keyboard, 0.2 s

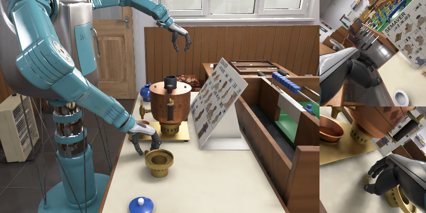R -54 510 772, 6 100 2, 95 -7 31, 28, tips 15 25 124, 24 68 126, 7 68 126. L 114 245 1348, 8 100 0, -100 8 5, 28, tips 16 -25 124, 24 -68 125, 6 -68 126. Base. Camera 529, 0 40 92, 100 1 0

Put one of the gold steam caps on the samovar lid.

R> x1 thumb 0 1 1 index 0 -2 0 middle 0 -2 0 L> x1
